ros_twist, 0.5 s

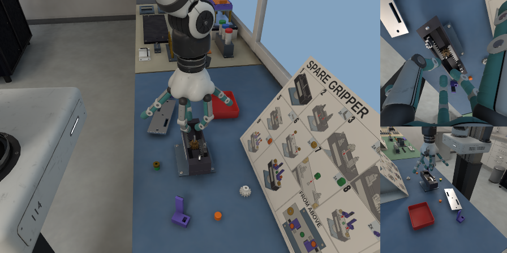R 394 249 140, 0 0 -100, 18 -98 0, 28, tips 0 -22 147, 113 -37 129, 13 18 147, -13 18 147, -111 -36 131. Camera 364 -261 548, 4 77 -64, 100 -6 0

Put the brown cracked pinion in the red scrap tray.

twist: {linear: {x: 0.012, y: 0.004, z: -0.023}, angular: {x: 0.00, y: 0.01, z: -0.14}}
gripper: {position: 0.028}
thumb: {thumb_x: 0.000, thumb_y: 0.000, thumb_z: 0.000}
index: {index_x: 0.000, index_y: 0.000, index_z: 0.000}
middle: {middle_x: 0.000, middle_y: 0.000, middle_z: 0.000}
ring: {ring_x: 0.000, ring_y: 0.000, ring_z: 0.000}
little: {little_x: 0.000, little_y: 0.000, little_z: 0.000}
